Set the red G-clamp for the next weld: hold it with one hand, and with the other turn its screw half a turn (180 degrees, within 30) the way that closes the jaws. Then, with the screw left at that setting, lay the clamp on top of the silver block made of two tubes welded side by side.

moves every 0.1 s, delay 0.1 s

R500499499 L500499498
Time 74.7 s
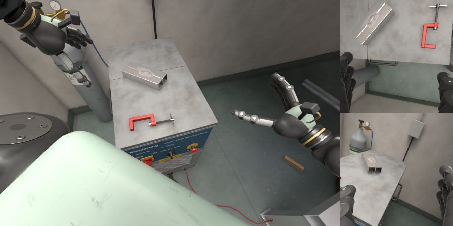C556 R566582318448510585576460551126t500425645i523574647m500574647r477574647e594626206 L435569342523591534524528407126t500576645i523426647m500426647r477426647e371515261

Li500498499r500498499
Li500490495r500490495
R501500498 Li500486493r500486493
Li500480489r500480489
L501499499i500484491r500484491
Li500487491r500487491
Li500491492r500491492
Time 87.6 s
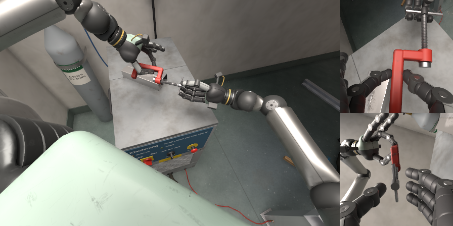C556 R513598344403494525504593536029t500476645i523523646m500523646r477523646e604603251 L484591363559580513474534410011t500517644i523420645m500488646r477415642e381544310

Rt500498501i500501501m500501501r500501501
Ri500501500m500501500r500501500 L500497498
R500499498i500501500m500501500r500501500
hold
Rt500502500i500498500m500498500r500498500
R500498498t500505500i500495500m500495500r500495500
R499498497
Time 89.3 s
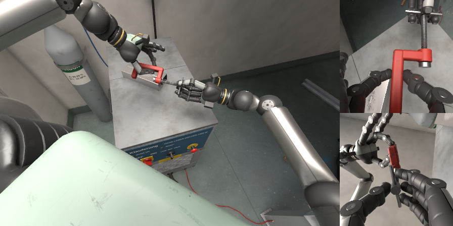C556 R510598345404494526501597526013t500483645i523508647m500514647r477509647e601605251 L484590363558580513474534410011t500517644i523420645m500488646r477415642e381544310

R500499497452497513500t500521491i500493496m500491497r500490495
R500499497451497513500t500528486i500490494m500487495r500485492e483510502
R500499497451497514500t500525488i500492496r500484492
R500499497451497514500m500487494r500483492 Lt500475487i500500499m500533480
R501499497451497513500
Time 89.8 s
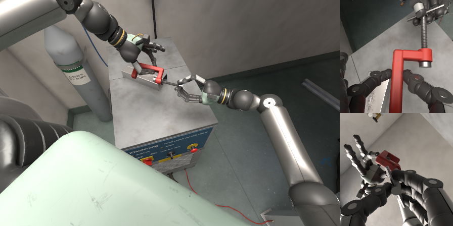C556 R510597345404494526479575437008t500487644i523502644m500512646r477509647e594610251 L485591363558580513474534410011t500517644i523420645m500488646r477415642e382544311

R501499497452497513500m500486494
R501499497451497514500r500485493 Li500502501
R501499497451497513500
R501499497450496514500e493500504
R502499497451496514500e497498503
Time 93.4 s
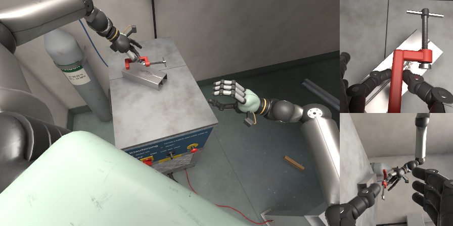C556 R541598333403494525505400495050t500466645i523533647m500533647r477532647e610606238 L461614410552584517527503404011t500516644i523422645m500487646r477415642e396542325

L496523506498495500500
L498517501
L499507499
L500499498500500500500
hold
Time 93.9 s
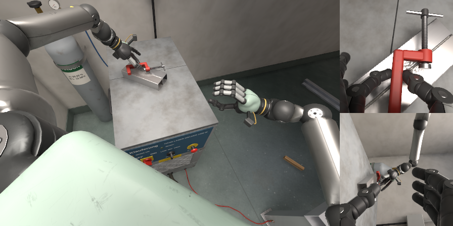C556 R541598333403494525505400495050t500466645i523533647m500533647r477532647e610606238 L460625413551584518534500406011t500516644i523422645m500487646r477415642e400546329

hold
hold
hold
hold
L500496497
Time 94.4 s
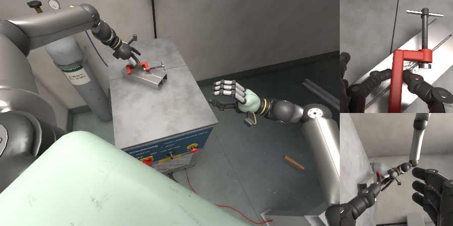C556 R541598333403494525505400495050t500466645i523533647m500533647r477532647e610606238 L460625413551584518534500406011t500516644i523422645m500487646r477415642e400546329

hold
hold
hold
L501499498
L502501499
L502502499500501500500
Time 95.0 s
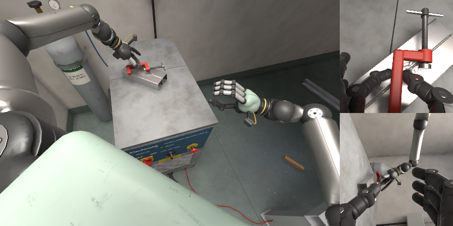C556 R541598333403494525505400495050t500466645i523533647m500533647r477532647e610606238 L460626413550585518534499406011t500516644i523422645m500487646r477415642e399546329

L503501499
L502502498
L501502498
L500503498
L501502498
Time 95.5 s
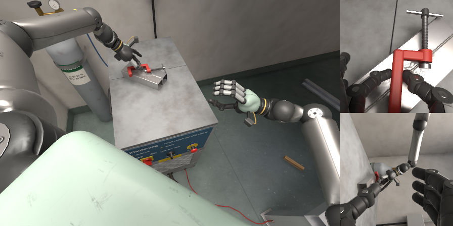C556 R541598333403494525505400495050t500466645i523533647m500533647r477532647e610606238 L461628414551585517533500406011t500516644i523422645m500487646r477415642e401547330

L501502498
L500503498
L500497498
hold
hold
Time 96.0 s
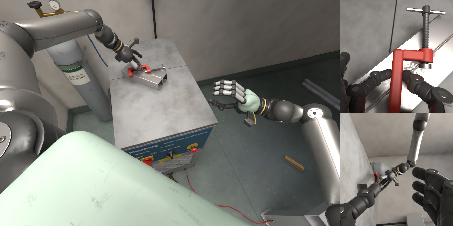C556 R541598333403494525505400495050t500466645i523533647m500533647r477532647e610606238 L461629414551584517533500405011t500516644i523422645m500487646r477414642e401547330

hold
hold
hold
L500498498t500480490m500530483
L500500498t500491497m500514495
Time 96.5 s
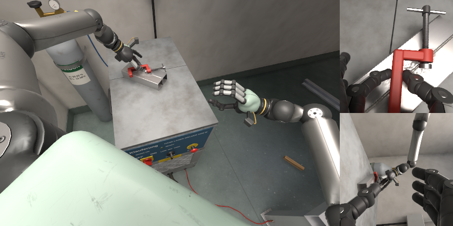C556 R541598333403494525505400495050t500466645i523533647m500533647r477532647e610606238 L461629414551584517533500406011t500516644i523422645m500487646r477414642e401547330

Lt500501500m500500501
L500500498500500500500m500499500
Lt500501500
L500499498m500500499
L500494498t500502499m500499499
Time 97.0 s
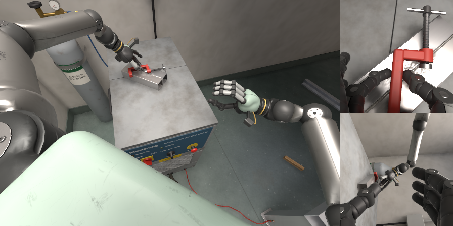C556 R541598333403494525505400495050t500466645i523533647m500533647r477532647e610606238 L461630414551584517533500405016t500518644i523422645m500485647r477414642e401548330

L500486498t500506500i500494497m500493500r500497498
L498475497t500512500i500486492m500488499r500490493
L495466496t500510501i500486492m500489500r500487491
L490461494500500499500t500506500i500486492m500493500r500487490
L486459493501500497500t500502500i500488492m500498500
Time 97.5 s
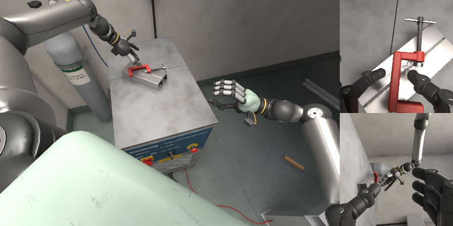C556 R541598333403494525505400495050t500466645i523533647m500533647r477532647e610606238 L459618413551584518533500406035t500528645i523410639m500474646r477405636e399545328

L485462493i500490492r500495495
L487466494500501498500i500493494r500497497
L491474495
L495482496500500499500i500497497
L498490497i500496496
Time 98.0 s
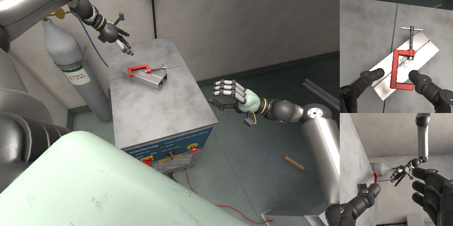C556 R541598333403494525505400495050t500466645i523533647m500533647r477532647e610606239 L452600411554582518532500405037t500528645i523400632m500474646r477398630e394541324

L499496498
hold
hold
hold
hold
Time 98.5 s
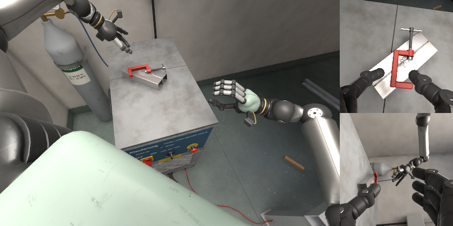C556 R541598333403494525505400495050t500466645i523533647m500533647r477532647e610606238 L451599411554582518533499405037t500528645i523400632m500474646r477398630e393540324

hold
hold
hold
hold
hold
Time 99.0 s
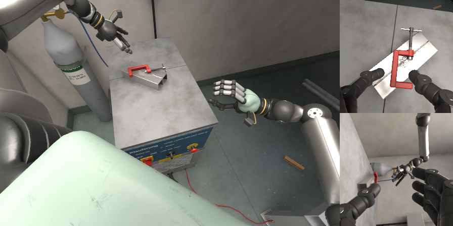C556 R541598333403494525505400495050t500466645i523533647m500533647r477532647e610606238 L451599411554582518533499405037t500528645i523400632m500474646r477398630e393540324

done
